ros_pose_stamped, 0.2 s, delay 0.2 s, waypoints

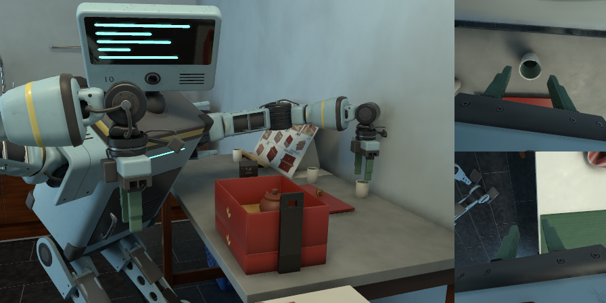R 411 -337 191, 1 0 -100, 88 -48 1, 41. L 541 594 84, -1 0 -100, 69 -73 0, 64. Base. Camera 955 -837 479, -55 81 -22, 83 56 1
right_pose: {position: {x: 0.4109, y: -0.3366, z: 0.1913}, orientation: {x: 0.860, y: 0.510, z: 0.005, w: 0.003}}
right_gripper: {position: 0.0405}
left_pose: {position: {x: 0.5410, y: 0.5942, z: 0.0843}, orientation: {x: -0.930, y: -0.368, z: 0.003, w: 0.001}}
left_gripper: {position: 0.0635}
base: {forward: 0.0000, left: 0.0000, turn_left: 0.000}

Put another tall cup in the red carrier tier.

right_pose: {position: {x: 0.4114, y: -0.3364, z: 0.1909}, orientation: {x: 0.859, y: 0.512, z: 0.003, w: 0.002}}
left_pose: {position: {x: 0.5407, y: 0.5954, z: 0.0527}, orientation: {x: -0.931, y: -0.366, z: 0.002, w: -0.003}}
left_gripper: {position: 0.0628}
base: {forward: -0.0004, left: -0.0003, turn_left: 0.000}
